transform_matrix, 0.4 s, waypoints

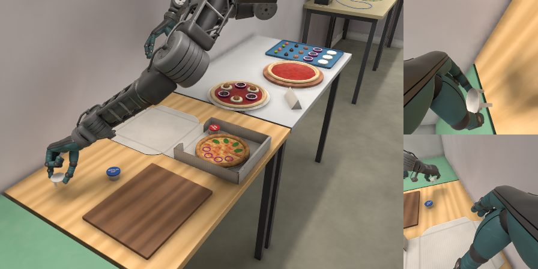R 283 -123 275, -20 54 -82, 93 36 2, 96, tips 15 -12 123, 21 106 124, 4 106 125, -13 107 122. L 565 410 92, 25 51 -82, -91 41 -2, 25, tips 15 -18 124, 15 -73 126, 7 -44 67, -10 -42 60. Base. Camera 130 1260 811, 0 -83 -55, -100 0 0
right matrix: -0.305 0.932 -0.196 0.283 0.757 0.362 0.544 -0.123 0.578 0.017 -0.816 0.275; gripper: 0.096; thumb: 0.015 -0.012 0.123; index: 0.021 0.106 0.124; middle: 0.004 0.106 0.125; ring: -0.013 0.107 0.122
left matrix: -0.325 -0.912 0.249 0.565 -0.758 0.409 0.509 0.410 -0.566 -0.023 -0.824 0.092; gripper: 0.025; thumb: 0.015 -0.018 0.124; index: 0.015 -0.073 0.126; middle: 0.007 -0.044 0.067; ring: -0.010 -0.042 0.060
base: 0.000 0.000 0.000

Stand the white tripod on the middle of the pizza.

right matrix: -0.305 0.932 -0.197 0.282 0.758 0.363 0.543 -0.123 0.577 0.017 -0.817 0.276
left matrix: -0.389 -0.874 0.290 0.414 -0.727 0.485 0.485 0.334 -0.565 -0.022 -0.825 0.100; gripper: 0.010; thumb: 0.015 -0.024 0.123; index: 0.016 -0.067 0.125
